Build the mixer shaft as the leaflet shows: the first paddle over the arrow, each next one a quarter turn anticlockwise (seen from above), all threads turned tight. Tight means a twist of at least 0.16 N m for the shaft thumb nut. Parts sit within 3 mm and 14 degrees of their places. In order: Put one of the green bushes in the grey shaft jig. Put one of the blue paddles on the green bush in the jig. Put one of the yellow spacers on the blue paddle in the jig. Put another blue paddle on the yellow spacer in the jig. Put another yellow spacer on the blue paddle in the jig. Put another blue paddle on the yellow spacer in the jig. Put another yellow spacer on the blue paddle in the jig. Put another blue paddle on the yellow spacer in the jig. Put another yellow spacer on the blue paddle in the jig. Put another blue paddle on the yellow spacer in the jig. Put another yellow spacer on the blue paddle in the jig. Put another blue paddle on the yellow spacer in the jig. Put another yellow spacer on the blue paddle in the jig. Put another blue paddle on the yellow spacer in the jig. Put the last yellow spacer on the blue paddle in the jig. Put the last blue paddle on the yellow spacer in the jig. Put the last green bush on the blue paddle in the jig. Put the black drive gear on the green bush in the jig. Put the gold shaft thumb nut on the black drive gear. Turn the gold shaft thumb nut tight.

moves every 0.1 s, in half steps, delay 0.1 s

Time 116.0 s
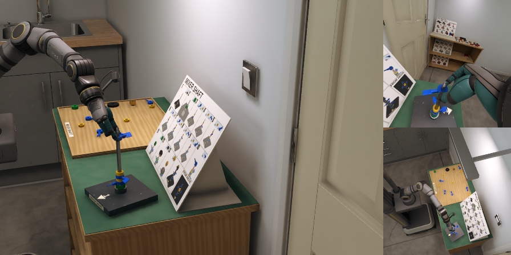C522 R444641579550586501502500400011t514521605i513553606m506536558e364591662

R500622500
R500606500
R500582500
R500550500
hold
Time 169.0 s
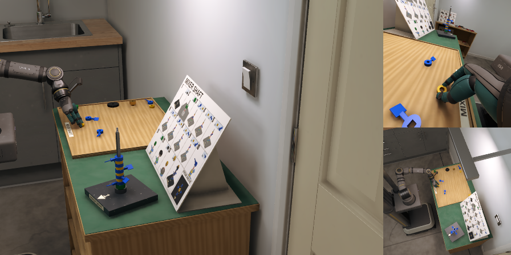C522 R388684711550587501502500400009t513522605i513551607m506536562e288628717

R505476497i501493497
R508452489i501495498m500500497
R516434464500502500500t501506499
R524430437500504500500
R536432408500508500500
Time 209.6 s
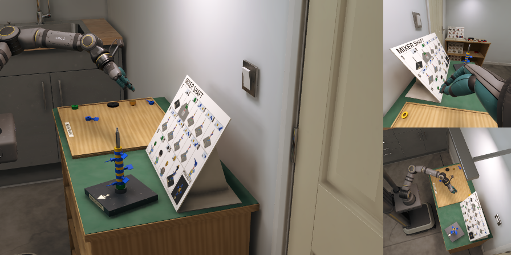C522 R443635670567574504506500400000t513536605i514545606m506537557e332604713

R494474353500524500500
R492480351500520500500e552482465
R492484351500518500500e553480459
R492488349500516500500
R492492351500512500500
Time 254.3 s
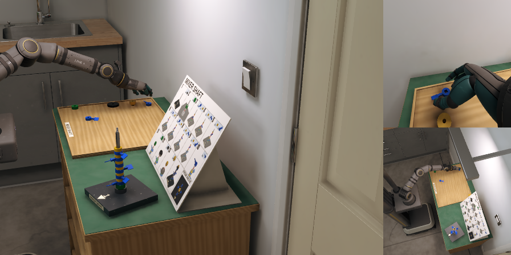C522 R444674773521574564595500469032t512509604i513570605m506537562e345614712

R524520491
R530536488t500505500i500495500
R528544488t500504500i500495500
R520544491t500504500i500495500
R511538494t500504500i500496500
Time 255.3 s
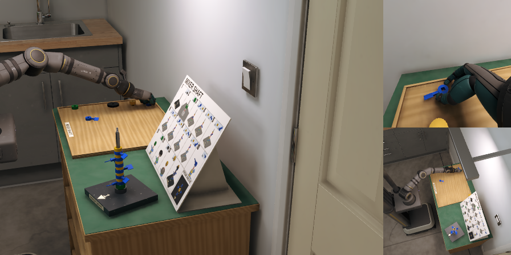C522 R449684771521574564595500469015t513520605i513558605m506537562e350623710

Rt499505500i500496500
Rt499505500i500495500
Rt499503499i500497499
R501488496t500505498i501495498m500500498
R499466494500502500500m500500497
R499442478500508500500t500507499i501494499
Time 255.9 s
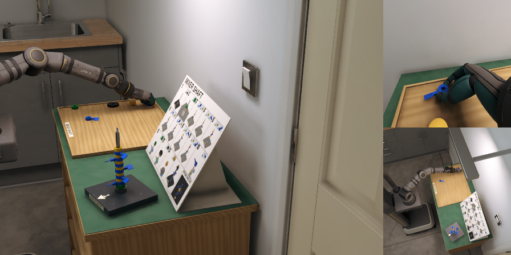C522 R449684771521574564595500469011t513522604i513555605m506537561e350622710

R497432455500516500500t500506499m500500497
R495432422500526500500
R491436396500536500500
R490438377500542500500
R490440367500546500500
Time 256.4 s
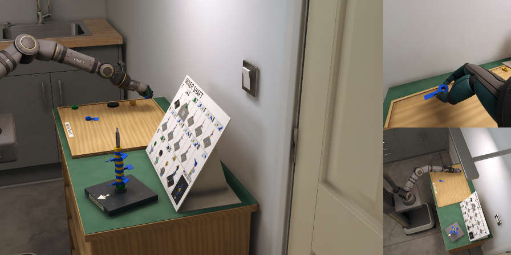C522 R448671759530574560590500455011t513522604i513555605m506537558e344611711

R490440365500548500500e433474516
R490442363500548500500
R490442365500548500500t500507499m500500499
R490440365500548500500i501493499
R490440365500548500500
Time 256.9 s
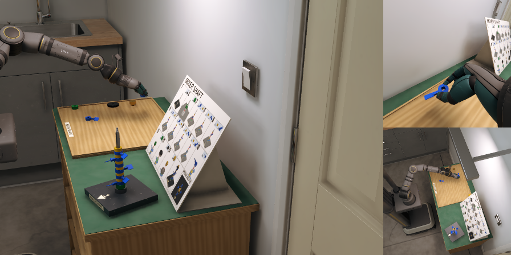C522 R446660732547574548571500430011t513523605i513555605m506537557e331604714

R490440365500548500500m500500499
R492442365500548500500
R492442365500548500500
R492442367498548500500
R492442365498548500500
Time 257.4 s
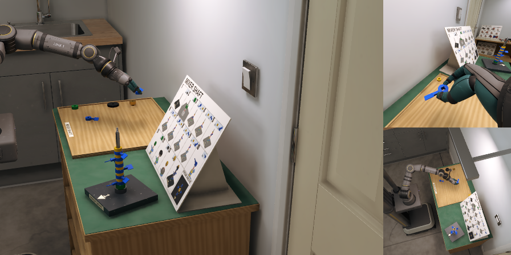C522 R445648704560574530545501411010t513523605i513555606m506537556e326603715

R492444365498546500500
R492448363500544500500
R492452365500540500500t501506499i500494498
R492456363500538500500
R492460361500536500500m500500501
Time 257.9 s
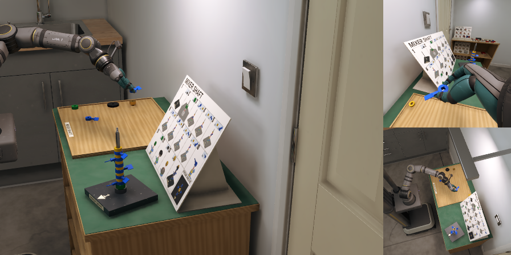C522 R443637677566574511516500401011t513522605i513555606m506537556e329603714

R495466360500532500500i501495499
R495470358500528500500t501506499
R493474355498524500500
R493478355498522500500
R493482355500520500500
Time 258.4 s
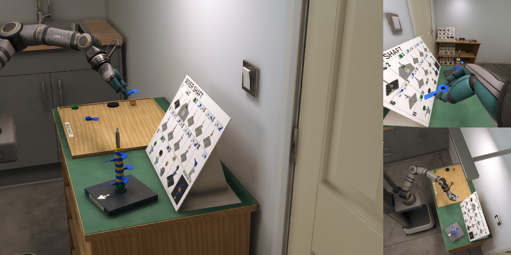C522 R442631648567574497495500400011t514523605i513555606m506537557e337599709

R493488355500516500500e556480452
R494492353500514500500
R492494353500512500500
R494494353500510500500
R494494353500510500500
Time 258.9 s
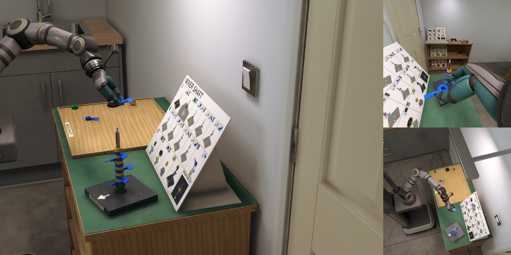C522 R440629619566574490484500401011t514523605i513555606m506537557e348595699

R494496353500510500500
R494496366498508500500
R493496388498508498500
R494496420
R497498455
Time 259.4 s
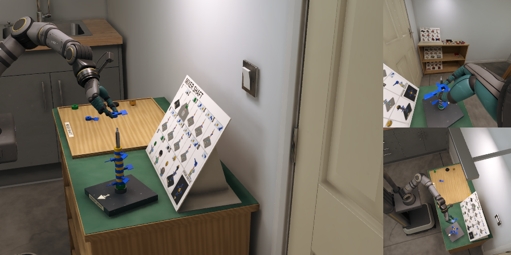C522 R439628592565574486478500402011t514523605i513555606m506537557e357591683

hold
R501498494500500500500
hold
hold
R509502483500498500500
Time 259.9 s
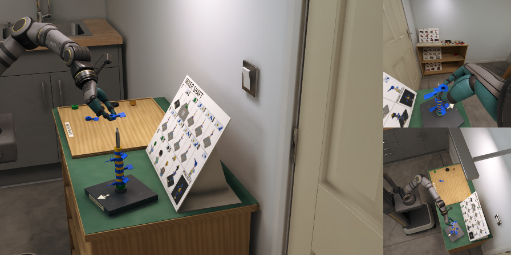C522 R439628588566574485478500403011t514523605i513555606m506537557e359590679

R517504468500494500500
R525508453500492500500
R527510452500490498500
R521518465
R513528478
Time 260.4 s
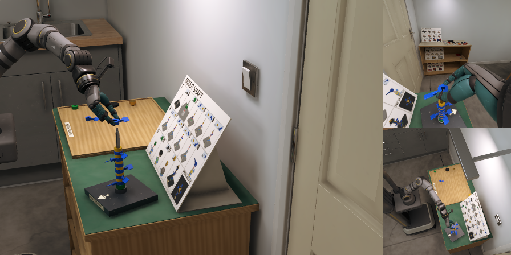C522 R442629581566574488482500402011t514523605i513555606m506537557e361590673

R505536491500498500500
R503540496
R500550500
R498560500
R500564500
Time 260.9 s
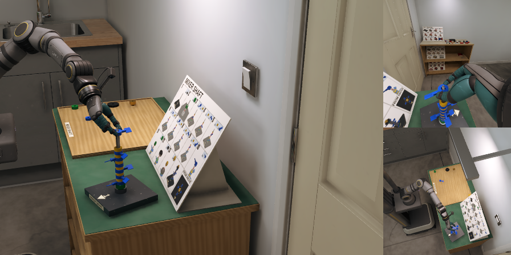C522 R443637580567574489483500401011t514523605i513555606m506537557e363591669

R500556500
R500536500
R500518500
hold
hold
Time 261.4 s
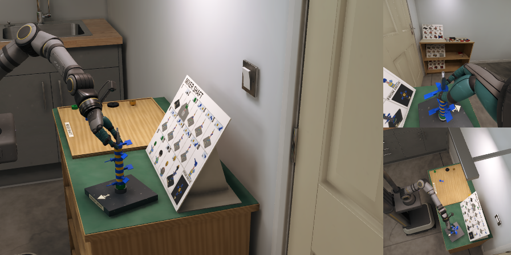C522 R443646580567574489483500401011t514523605i513555606m506537557e365593669

hold
hold
hold
R500500502
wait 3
Rt500504499i500495499
R500498500t500501500i500498500
R500496500t500499500i500501500
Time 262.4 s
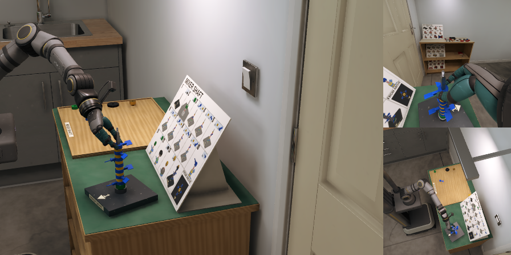C522 R443646580567574489483500401011t514523605i513555606m506537557e365593669

R498494500t500499500i500501500
R492482501t500498500i500502500
R481468505500498500500t500497500i500502500
R457460514500496500500t500495500i500506500m500500501
R435462529500492500500t499491499i500510499m500500502
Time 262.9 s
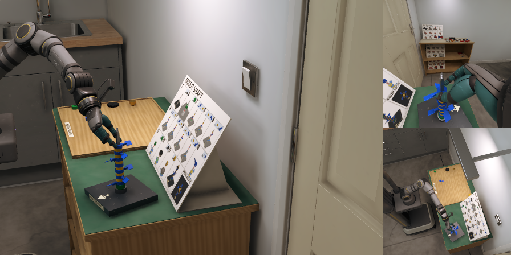C522 R442644580567574489483500401014t514520605i513558606m506537557e364592670

R430476552500490500500t499491499i500510499m500500504
R442492578500488500500
R466510606500488500500m500500503
R485522625500488502500
R497530639502488502500
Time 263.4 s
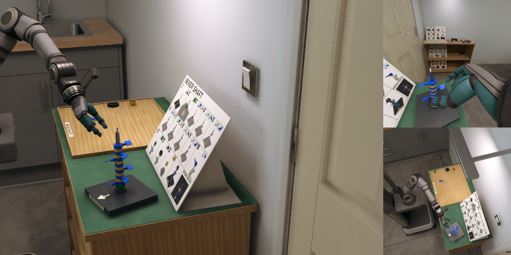C522 R431639591568573493490500401029t513511604i513569605m506537561e351581676

R503532644502486502500
R507532645500486500500
R507532645500486500500
R507532645500488500500
R505532644500488500500
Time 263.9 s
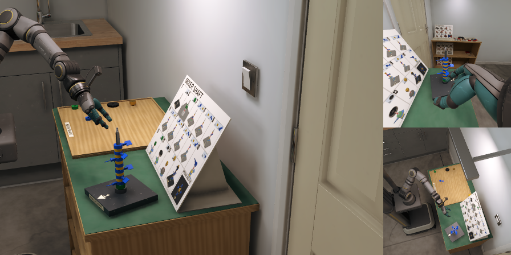C522 R431645620567574499499500400030t513510604i513569605m506537562e342586694

R505532644500488500500
R505532644500486500500
R507532645502486500500
R511532643502486502500
R521534641502486502500
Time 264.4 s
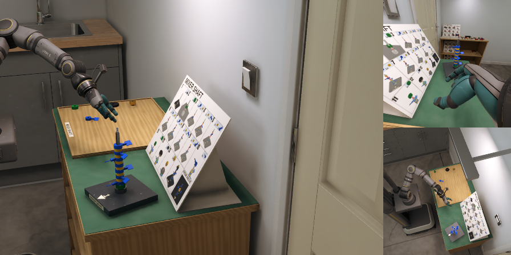C522 R432652649567574505508500400030t513510604i513569605m506537562e331598710

R536534637500486502500
R560534626500484500500
R582532613500484500500
R605530593500484500500
R622526575500486500500
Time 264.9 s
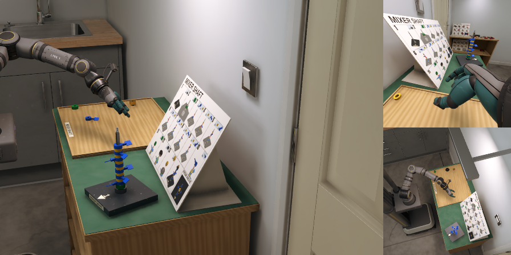C522 R440658677566574512518500402030t513510604i513569605m506537562e329611717

R635524559502486500500
R639524547502486500500
R636534535502486500500
R624546525500488498500
R593560512500490498500
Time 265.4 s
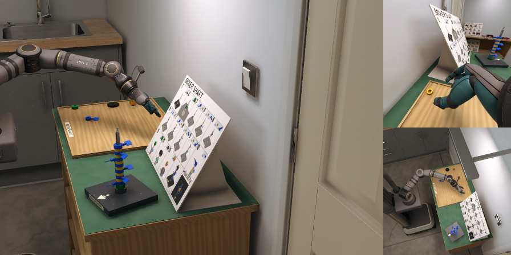C522 R466664690564575518526500404030t513510604i513569605m506537562e349621711

R563562501
R533546495
hold
hold
hold
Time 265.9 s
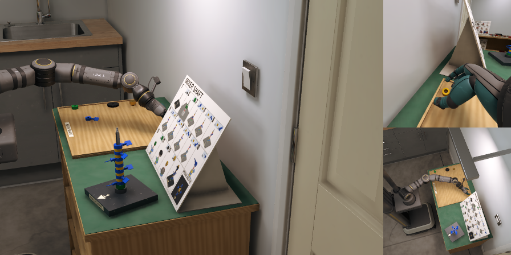C522 R479674692564574520530500405030t513510604i513569605m506537562e361631702

hold
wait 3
R501498496
hold
hold
hold
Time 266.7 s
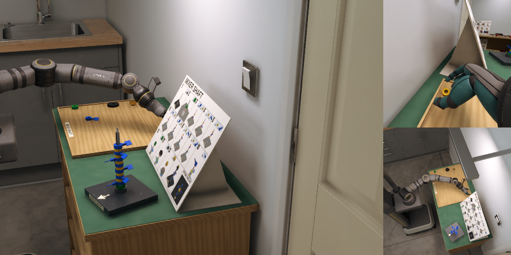C522 R479674691564574520531500405030t513510604i513569605m506537562e361631702

hold
R504510488t500506500i500495500
R508520477
R509534469i500495500
R506542471t500504500i500495500
R505544479t500503500i500495500
R502540486t500503500i500495500
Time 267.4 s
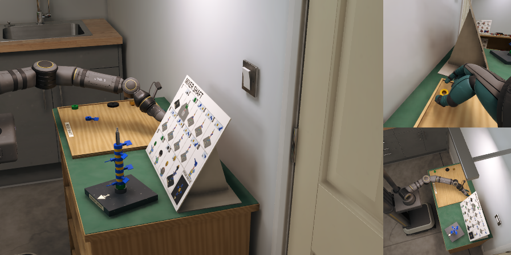C522 R480679687564574520531500405021t513516604i513563605m506537562e363633700

R501528494t500503500i500495500
Rt500504500i500496500
Ri500496500
Rt499504500i500495500
Rt499504500
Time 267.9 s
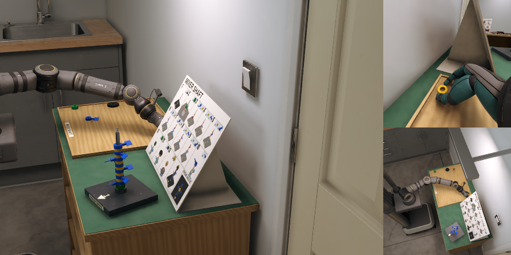C522 R480684686564574520531500405014t513520604i513556605m506537562e363635699

Rt499504500i500495500
R500500498t499500500i500498500
R500494498t500504499i501495499
R496476497t500505498i501494498m500500497
R490452497t500506499e487472516
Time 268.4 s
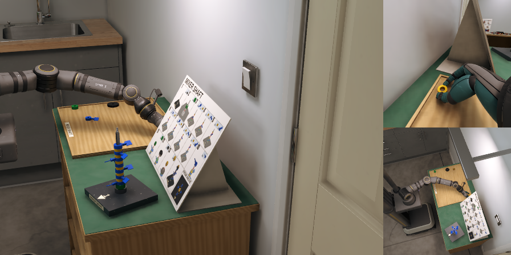C522 R480684686564574520531500405011t513522605i513553606m506537562e363635699

R469438489500504500500e469460534
R444436484500510500500i500496499m500500498
R413440473500514500500
R390446465500518502500
R376448461500520502500
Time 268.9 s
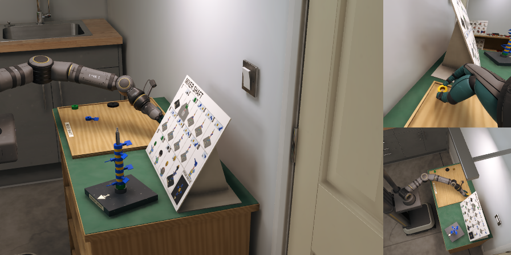C522 R473674684565574518527500404010t513522605i513553605m506537558e357628706

R373450459500520502500
R376448451500522500500m500500499
R381444442500522500500t500506499i501495499
R396440426500524500500i501494499m500500498
R414436410500524502500
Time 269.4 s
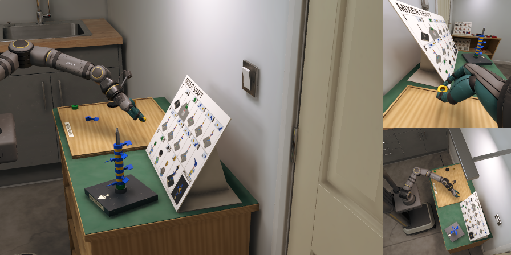C522 R449663675567574509514500401010t513523605i513553605m506537557e337616716

R439434394500524502500
R461432383500524502500
R480434376500524500500
R491436373500522500500t500505499i500496499
R499436372500522500500m499500501
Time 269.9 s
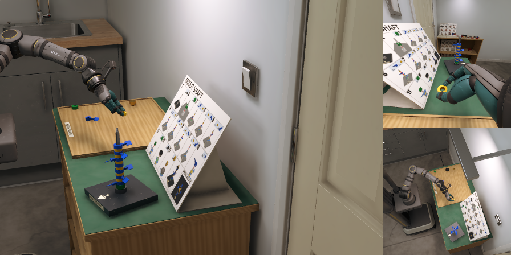C522 R436650654567574499498500400009t513523605i513552606m506537556e333607714

R501438371500520500500e557472460
R501438369498520500500
R501440369498520500500
R501446369498520500500
R500452366500520500500
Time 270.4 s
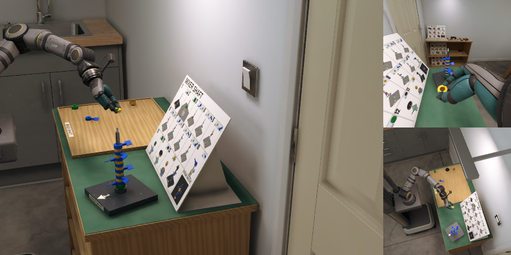C522 R436637628566574489484500401010t513523605i513553606m505537557e344600706

R500460365500520500500
R500466363500522500500
R501474361500522500500
R502482365500520500500
R502488381498516498500
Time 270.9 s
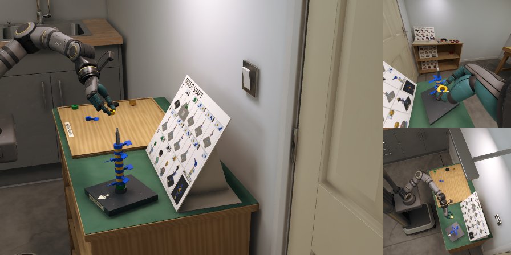C522 R436630601563575480470500405010t513523605i513553606m505537557e357597692

R500494405498512498500
R499496439498508498500
hold
R500500490500502500500
hold
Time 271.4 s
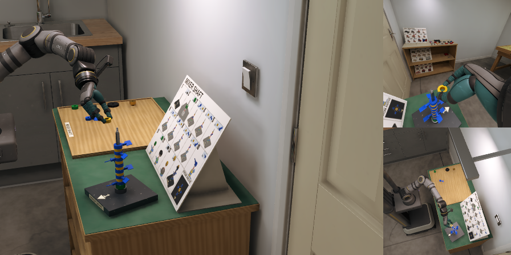C522 R436628583562574474462500408010t513523605i513553606m505537557e364598680

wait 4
R502500502
hold
hold
hold
R519502493
R535506485
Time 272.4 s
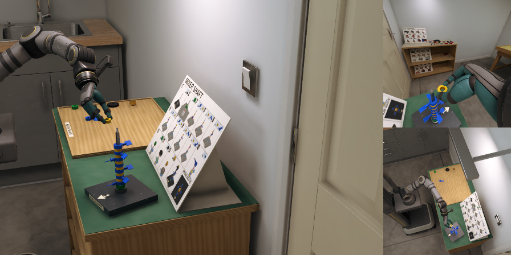C522 R436628583562574474462500408010t513523605i513553606m505537557e365598680

R543514480
R539520482
R526528490
R513534496
R504544499
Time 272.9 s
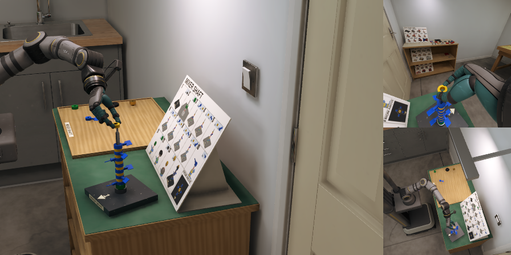C522 R443631580562574474461500408010t513523605i513553606m505537557e369602675

R500552500
R500554500
R500552500
R500538500
hold
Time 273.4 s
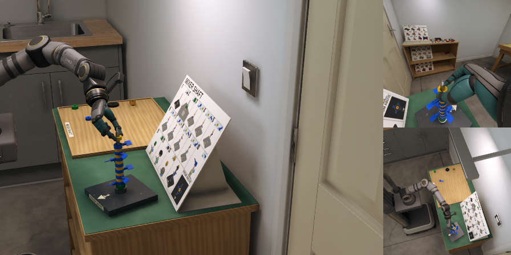C522 R443641580562574474461500408010t513523605i513553606m505537557e370605676

hold
hold
hold
R500498500t500504499i501497499
Rt500501500i500499500
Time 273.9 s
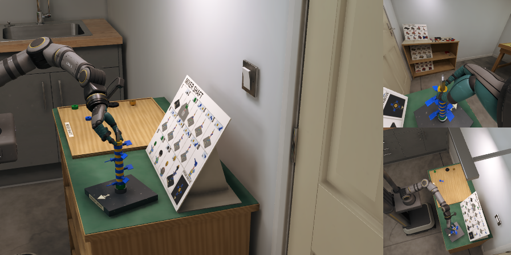C522 R443643580562574474462500408010t513523605i513553606m505537557e371606676

R500496500t500499500i500501500
R500494500t500498500
R493482503t500498500i500502500
R485470508502502502500t500497500i500503500
R462462523503508509500t500495500i500507500m500500501
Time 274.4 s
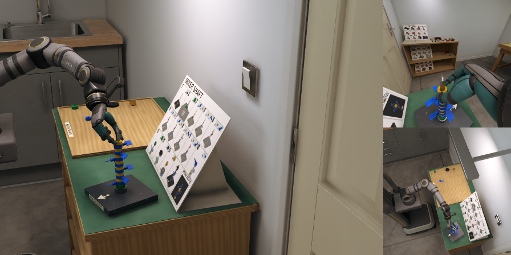C522 R443643580562574474462500408012t513521605i513554606m505537557e371605676

R439462539506512513500t500490500i500511500m500499503
R427470568508514515500t500489500i500513500e462486567
R428482592508512513500t500493499i500509499m500499503
R440496614504510511500m500501503
R452508628503506509500t500499500m500501502
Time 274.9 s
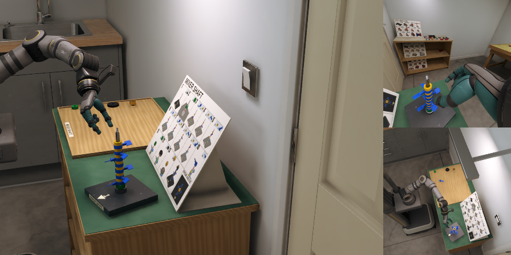C522 R432636589555579473456500410029t513510605i513568606m505536560e364602685

R462516634503506507500
R465520636m500500501
R467520637503504505500
R467522639
R469520639501504504500
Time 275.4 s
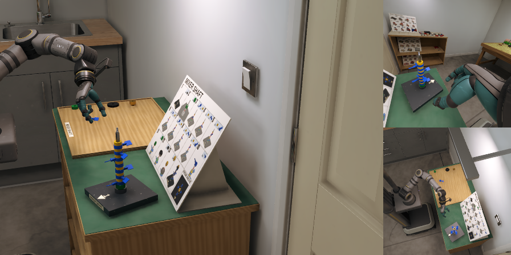C522 R423639616551582473452500412031t513509605i513570605m505537562e351605704

R469522639501504504500
R469522639501504504500
R469522637503504505500
R469524637e434536535
R469524637503502505500
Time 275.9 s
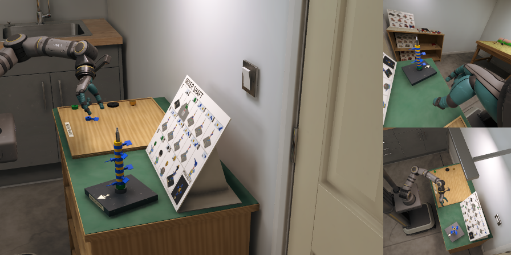C522 R417643643548583473450500413031t513509605i513570605m505537563e336612715

R469526639501502504500
R469528637501502504500
R469532637
R468532635504502503500
R468534635504502503500
